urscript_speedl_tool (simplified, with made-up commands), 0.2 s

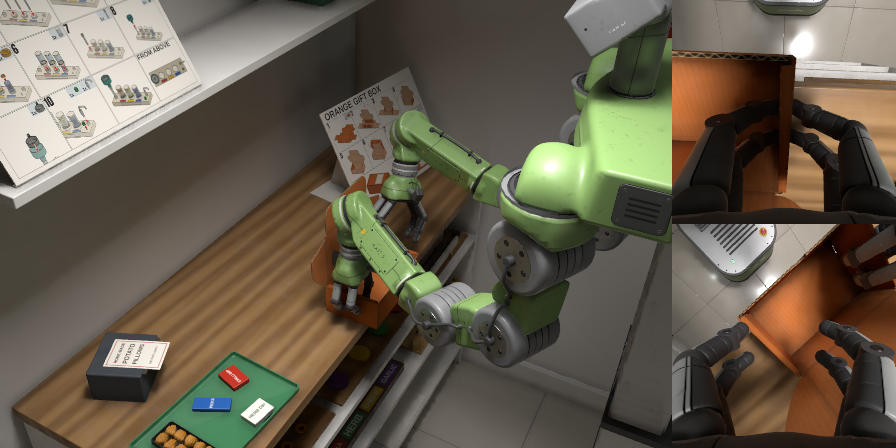R 139 982 1377, -11 95 -29, -92 -21 -34, 73, tips 19 -44 147, 18 45 147, -18 44 147, -18 -44 147. L 35 1060 1214, 0 100 1, -49 0 -87, 3, tips 18 11 142, 18 -9 141, -18 -9 141, -18 10 143. Base. Camera 1961, 0 57 82, 100 0 0

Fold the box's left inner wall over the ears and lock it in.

right: speedl(in_tool([0.015, 0.005, -0.016, -0.73, 0.52, 0.78]), a=5)
right: rq_move(107)
right: set_thumb([0.000, 0.000, 0.000])
right: set_index([0.000, 0.000, 0.000])
right: set_middle([0.000, 0.000, 0.000])
right: set_ring([0.000, 0.000, 0.000])
left: speedl(in_tool([0.000, 0.000, 0.000, 0.00, 0.00, 0.00]), a=5)
left: rq_move(255)
left: set_thumb([0.000, 0.000, 0.000])
left: set_index([0.000, -0.009, 0.006])
left: set_middle([0.000, 0.000, 0.000])
left: set_ring([0.000, 0.000, 0.000])
set_base([0.000, 0.000, 0.00])
